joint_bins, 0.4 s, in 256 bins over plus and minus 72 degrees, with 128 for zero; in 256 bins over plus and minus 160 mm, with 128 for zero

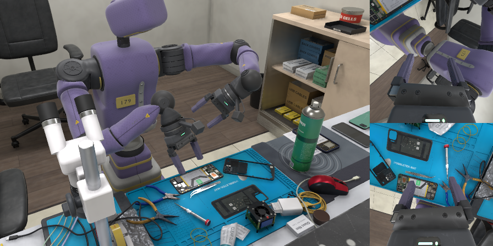R joints 69 11 -61 111 39 -103 -126, 397 47 127, 49 20 -85, 37 -93 0, 68. L joints 113 78 -105 114 -39 80 6, 276 162 174, -31 -70 -65, -26 -60 76, 68. Torso joints 256. Camera 967 -290 666, -74 41 -53, 49 87 1

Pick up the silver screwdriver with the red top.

122 135 125 132 120 136 127 105 127 123 128 122 129 129 126 120 129
